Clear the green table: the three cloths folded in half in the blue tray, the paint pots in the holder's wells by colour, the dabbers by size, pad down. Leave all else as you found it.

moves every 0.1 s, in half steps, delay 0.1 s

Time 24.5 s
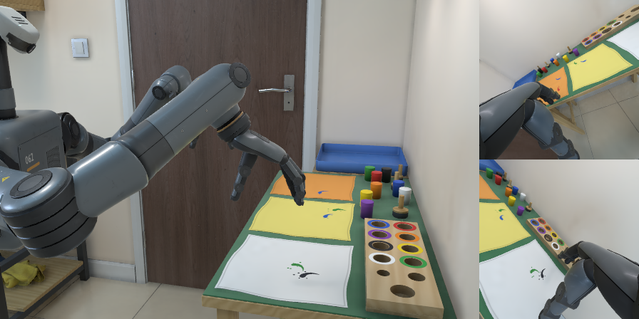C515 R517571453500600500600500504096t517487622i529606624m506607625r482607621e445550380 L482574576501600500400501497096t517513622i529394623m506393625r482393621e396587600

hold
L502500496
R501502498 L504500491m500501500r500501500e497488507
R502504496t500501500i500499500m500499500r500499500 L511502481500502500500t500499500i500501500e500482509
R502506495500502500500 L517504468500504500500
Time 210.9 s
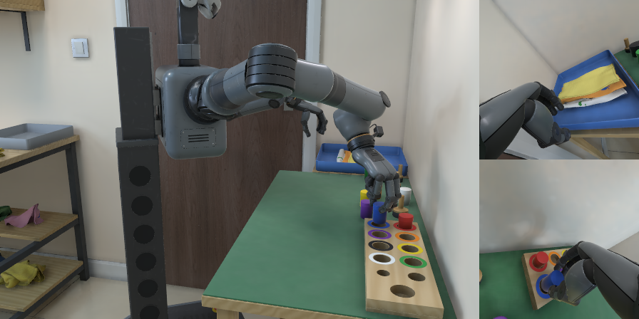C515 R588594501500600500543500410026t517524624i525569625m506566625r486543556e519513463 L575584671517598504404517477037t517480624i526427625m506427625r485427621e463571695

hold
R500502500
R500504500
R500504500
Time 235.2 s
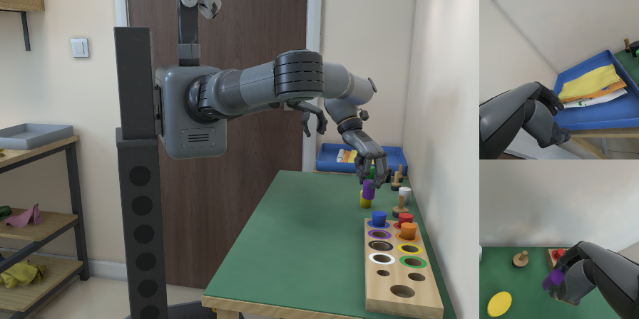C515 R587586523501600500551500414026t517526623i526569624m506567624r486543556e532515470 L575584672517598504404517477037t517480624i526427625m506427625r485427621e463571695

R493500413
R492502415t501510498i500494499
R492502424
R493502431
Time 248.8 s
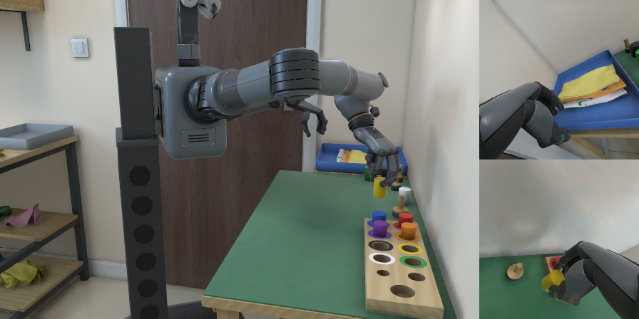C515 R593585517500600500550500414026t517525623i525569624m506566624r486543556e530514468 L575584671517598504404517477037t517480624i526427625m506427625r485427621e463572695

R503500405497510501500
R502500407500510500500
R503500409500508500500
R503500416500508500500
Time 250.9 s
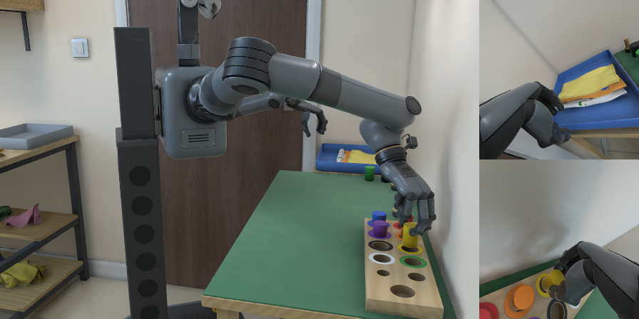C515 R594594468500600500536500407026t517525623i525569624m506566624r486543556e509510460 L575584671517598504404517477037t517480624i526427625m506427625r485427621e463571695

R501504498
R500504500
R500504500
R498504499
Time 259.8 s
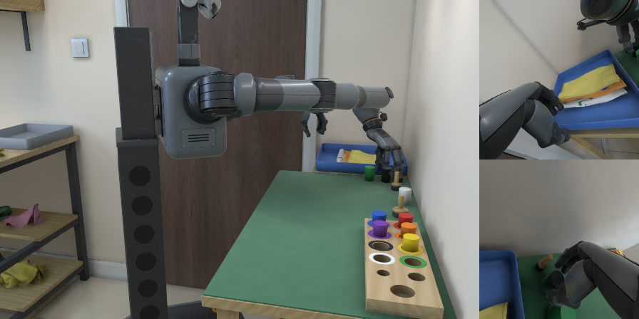C515 R624602603500600500548500412043t517517624i526577625m506576624r487540567e558536557 L575584671517598504404517477037t517480624i526427625m506427625r485427621e463571695

Rt500501500i500499500m500499500r500501500
Rt500504500i500497500m500497500r500500499
Rt500501500r500500501
Rt500504500i500495500m500495500
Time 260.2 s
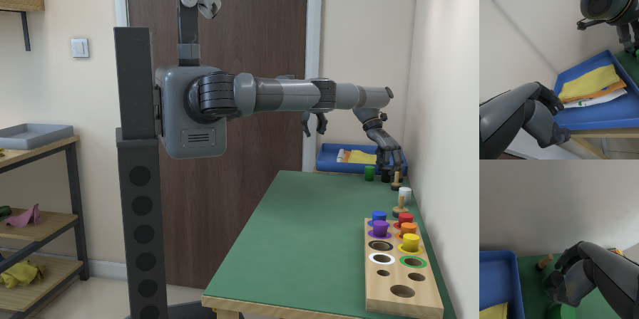C515 R624602603500600500548500412037t517521624i526574625m506574624r487540566e558535557 L575584672517598504404517477037t517480624i526427625m506427625r485427621e463571695

Rt500504500i500495500m500495500
Rt500504500i500495500m500495500
Rt500504500i500495500m500495500
Rt500499500i500501500m500495500
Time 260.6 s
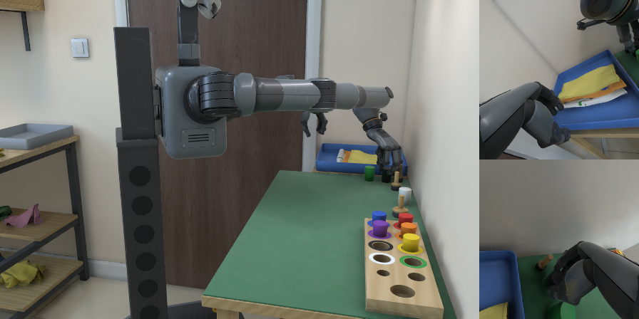C515 R624602603500600500548500412029t517524624i526570625m506568624r487541567e558535557 L575584672517598504404517477037t517480624i526427625m506427625r485427621e463571695

Ri500501500m500498500
Rt500506499i500498500r500500499
Rt500511498i500495499m500499499r500500497
Rt500507498i500496499m500499499
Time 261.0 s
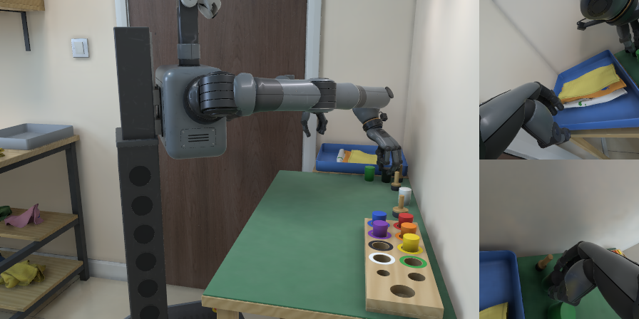C515 R624602603500600500548500412027t517524624i526569625m506567625r487541566e558535557 L575584671517598504404517477037t517480624i526427625m506427625r485427621e463571695

Rt501506499m500498499r500500497
Rt501507499i500496499m500497499r500500497
Rt501508499r500500497
Rr500500497
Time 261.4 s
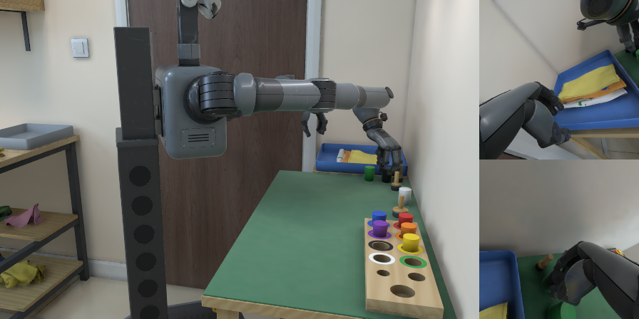C515 R624602603500600500548500412027t517525624i526569625m506567624r487541563e558535557 L575584671517598504404517477037t517480624i526427625m506427625r485427621e463571695

Ri500495499m500497499r500500497
Rt501508498
Rm500496499r500501498
Rr500501498
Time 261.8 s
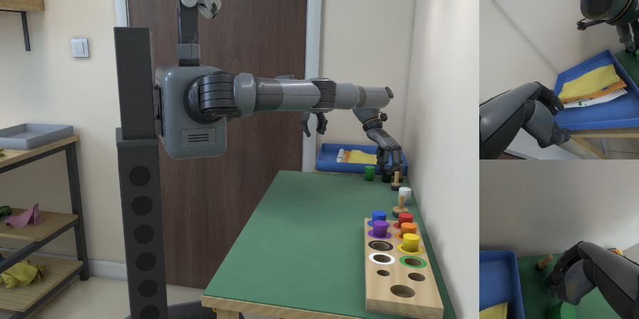C515 R624602603500600500548500412026t517525624i526569625m506567624r487541559e558535557 L575584672517598504404517477037t517480624i526427625m506427625r485427621e463571695

R500498500t501509498
R500494500r500501499
R500488500r500501499
R500476500
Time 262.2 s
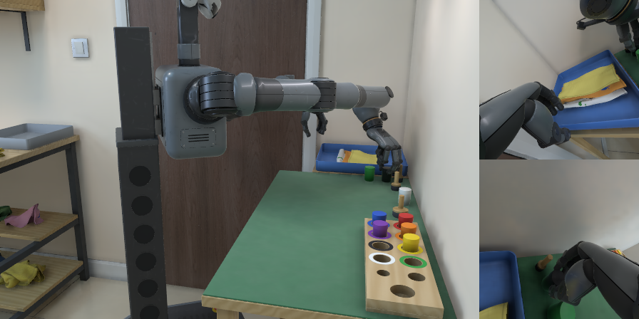C515 R624601603500600500548500412026t517525623i526569625m506567625r487542557e558535557 L575584672517598504404517477037t517480624i526427625m506427625r485427621e463571695

R498466499m500496498
R498454499t501510498i500494499
R499446497
R496440485t502510498
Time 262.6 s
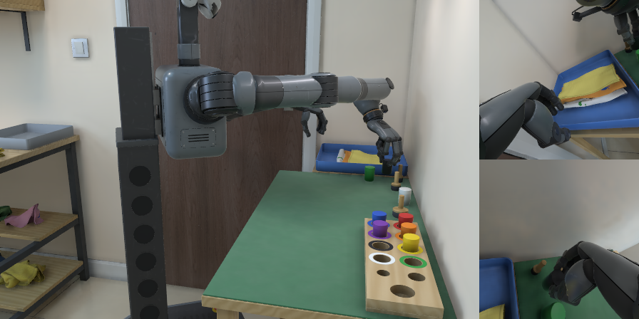C515 R624595603500600500548500412026t517525623i526569625m506566624r486543556e559532555 L575584671517598504404517477037t517480624i526427625m506427625r485427621e463571695

R490444469
R482464442
R475488419
R471500408
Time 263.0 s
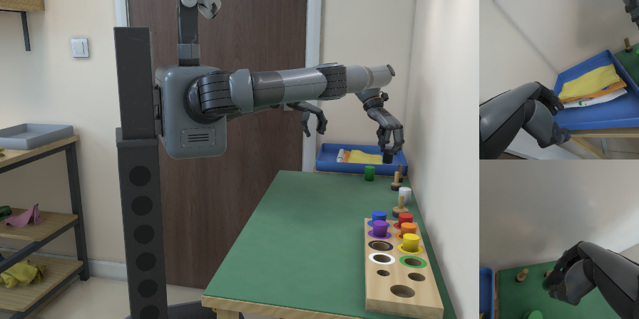C515 R621584594500600500548500412026t517525624i526569625m506566624r486543556e562525544 L575584672517598504404517477037t517480624i526427625m506427625r485427621e463571695

R469502407
R469502407
R469502407
R469502407
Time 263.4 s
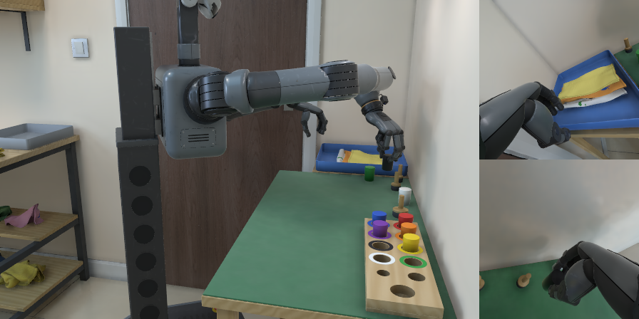C515 R614584574500600500548500412026t517525624i526569625m506566624r486543556e563522520 L575584671517598504404517477037t517480624i526427625m506427625r485427621e463571695

R469502407
R471502408
R470500410
R470500410
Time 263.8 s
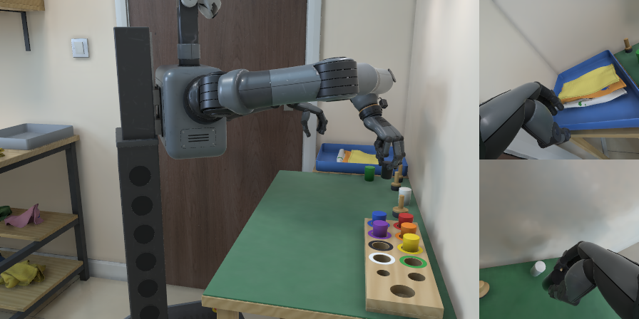C515 R608584554500600500548500412026t517525624i526569625m506566624r486543556e558520500 L575584671517598504404517477037t517480624i526427625m506427625r485427621e463571695

R470500410
R471502408
R471500408498500499500
R470500410
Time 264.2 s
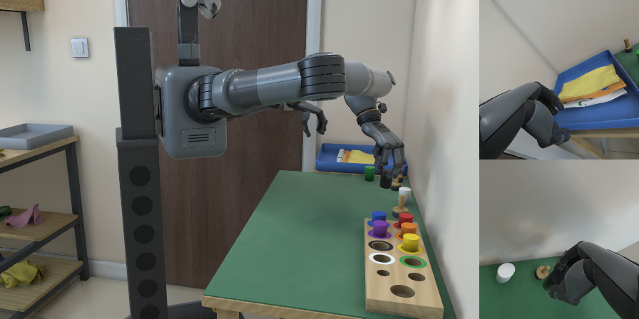C515 R601585534500600500548500412026t517525624i526569625m506566624r486543556e547517483 L575584671517598504404517477037t517480624i526427625m506427625r485427621e463571695

R470500410
R470500410
R469500407t500510498m500496499
R470500410
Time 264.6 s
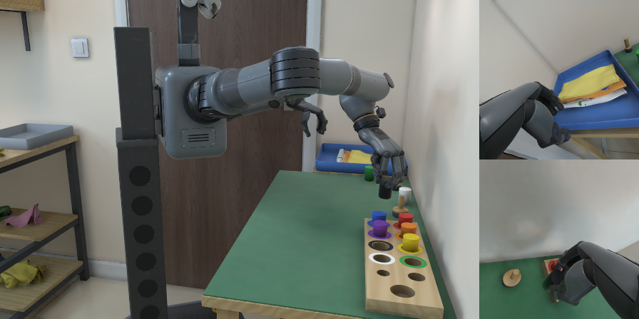C515 R594585515500600500548500413026t517525624i526569625m506566624r486543556e532514470 L575584671517598504404517477037t517480624i526427625m506427625r485427621e463571695

R470500410
R471500413
R470500414
R474500421
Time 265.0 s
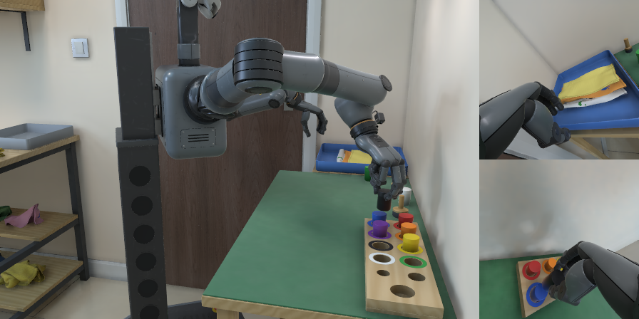C515 R588585495500600500548500412026t516525623i525569625m506567624r486543556e513510462 L575584671517598504404517477037t517480624i526427625m506427625r485427621e463571695

R475500428
R477500433
R481502439
R483508449
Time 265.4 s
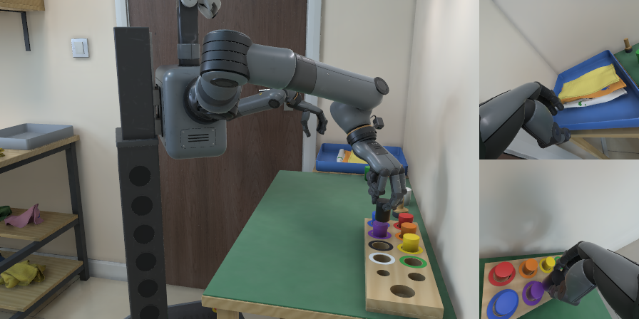C515 R583585480500600500548500412026t516525623i525569625m506567624r486543556e498507460 L575584671517598504404517477037t517480624i526427625m506427625r485427621e463571695

R486516459e474500499
R492524474e490504498
R497530488e504502500
R500528496e511502500
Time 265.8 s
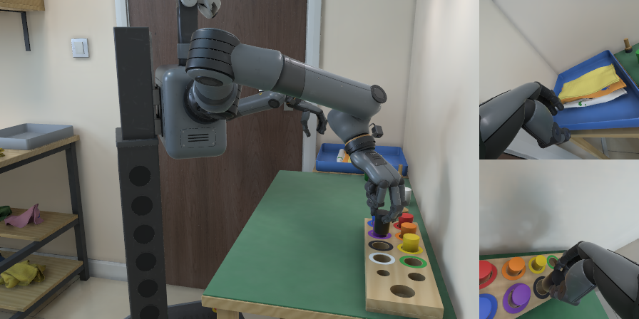C515 R580588472500600500548500412026t516525623i525569625m506567624r486543556e492506459 L575584671517598504404517477037t517480624i526427625m506427625r485427621e463571695

R500522500
R500514500
R498510499
hold
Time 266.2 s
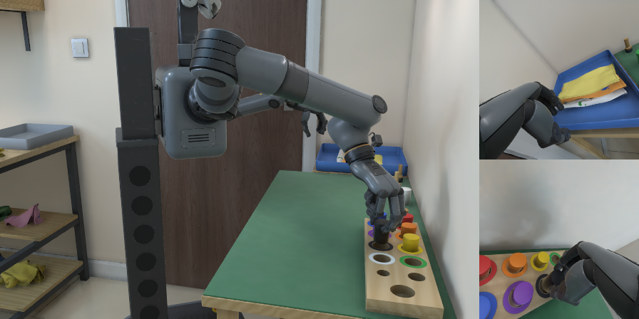C515 R580594472500600500548500412026t516525623i525569625m506567624r486543556e495506459 L575584671517598504404517477037t517480624i526427625m506427625r485427621e463571695

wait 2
R500500500t502510498
R501502503498500499500
R501504503497500497500
hold
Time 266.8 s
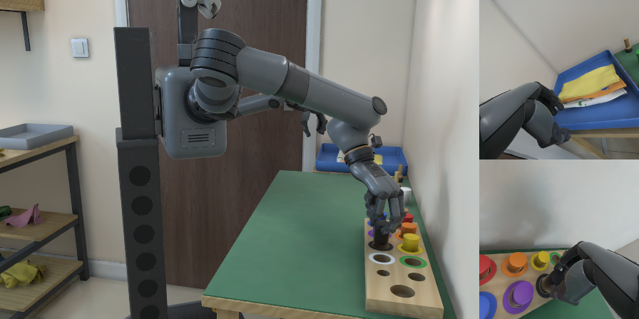C515 R580594472500600499548499412026t517525623i526569625m506566624r486543556e495506459 L575584671517598504404517477037t517480624i526427625m506427625r485427621e463571695

R498502499
R498502499
R500504500
R500504500
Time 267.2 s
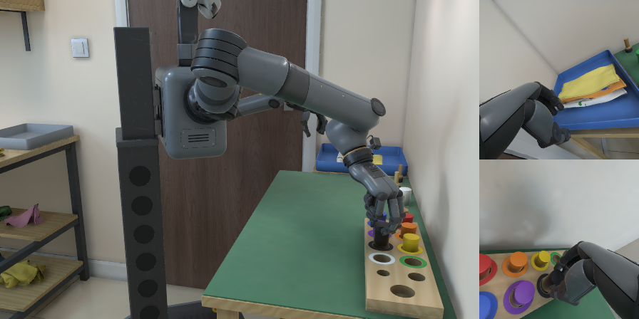C515 R580595472502600499548498412026t517525624i526569625m506566624r486543556e495506459 L575584671517598504404517477037t517480624i526427625m506427625r485427621e463571695

R500504500
R500504500
R500504500
R500506500
